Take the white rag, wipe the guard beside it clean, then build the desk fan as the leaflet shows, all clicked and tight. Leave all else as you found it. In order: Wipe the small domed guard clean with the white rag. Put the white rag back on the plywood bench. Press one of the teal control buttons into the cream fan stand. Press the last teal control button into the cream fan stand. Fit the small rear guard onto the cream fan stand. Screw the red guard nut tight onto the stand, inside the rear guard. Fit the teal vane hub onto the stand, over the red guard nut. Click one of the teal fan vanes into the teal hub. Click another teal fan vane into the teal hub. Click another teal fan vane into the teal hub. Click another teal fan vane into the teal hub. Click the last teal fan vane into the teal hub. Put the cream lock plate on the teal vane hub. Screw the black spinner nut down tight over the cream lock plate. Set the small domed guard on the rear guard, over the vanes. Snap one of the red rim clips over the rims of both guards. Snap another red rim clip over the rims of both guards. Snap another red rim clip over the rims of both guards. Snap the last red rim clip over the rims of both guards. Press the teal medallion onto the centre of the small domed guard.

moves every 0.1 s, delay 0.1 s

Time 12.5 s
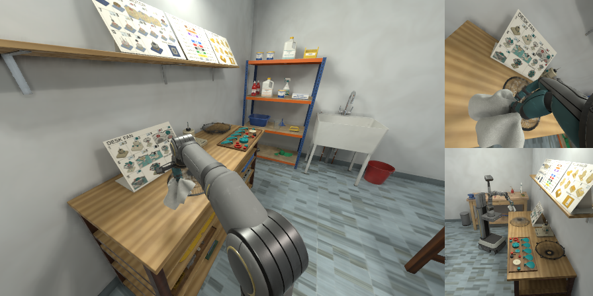C527 R458593370500600500451500587000t516541601i518552607m502542603e516555284 E470527

B515475520
B519468526
B523461531
B526455536
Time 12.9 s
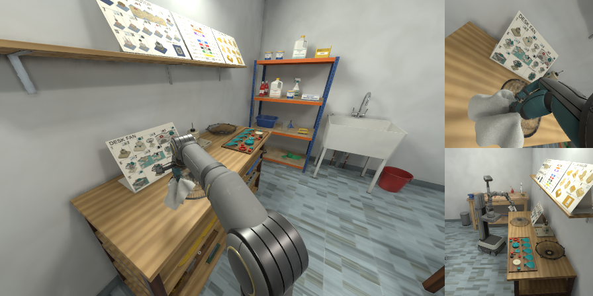C527 R458593370500600500451500587000t516541601i518552607m502542603e516555284 E470527

B530450541
B533445545
B535442548
B537440549
